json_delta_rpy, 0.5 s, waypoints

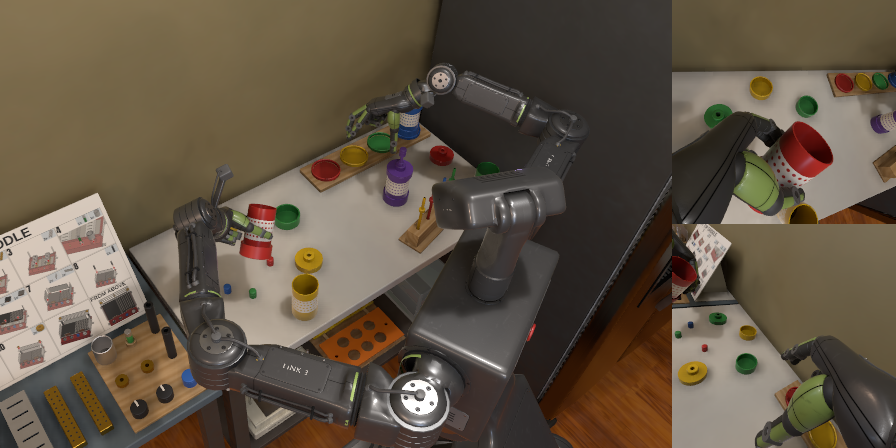R 424 -429 1080, 7 36 -93, 96 22 16, 95, tips 15 -9 124, 24 100 126, 6 103 126, -10 41 65, -22 39 60. L 516 -75 1049, -62 -50 -61, -79 38 48, 51, tips 14 -12 125, 23 -78 125, 5 -79 125, -10 -42 56, -22 -42 51. Base. Camera -28 694 2148, 28 -60 -75, -88 -48 5

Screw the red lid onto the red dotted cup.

{"right": {"position": {"x": -43.2, "y": -125.6, "z": -41.1}, "rotation": {"roll": -8.6, "pitch": 3.6, "yaw": -17.6}, "thumb": {"thumb_x": -0.3, "thumb_y": -1.0, "thumb_z": 0.0}, "index": {"index_x": 0.1, "index_y": 2.0, "index_z": -0.1}, "middle": {"middle_x": -0.2, "middle_y": 0.2, "middle_z": 0.0}, "ring": {"ring_x": 0.0, "ring_y": 0.1, "ring_z": 0.1}, "little": {"little_x": 0.5, "little_y": 0.4, "little_z": -0.3}}, "left": {"position": {"x": 0.2, "y": 0.0, "z": 0.2}, "grip": 0.37, "thumb": {"thumb_x": 6.6, "thumb_y": -60.0, "thumb_z": -28.0}, "index": {"index_x": -2.4, "index_y": 33.0, "index_z": -10.0}, "middle": {"middle_x": 0.4, "middle_y": 32.3, "middle_z": -13.0}, "ring": {"ring_x": 0.2, "ring_y": 0.1, "ring_z": 0.0}, "little": {"little_x": 0.6, "little_y": 0.5, "little_z": 0.8}}}
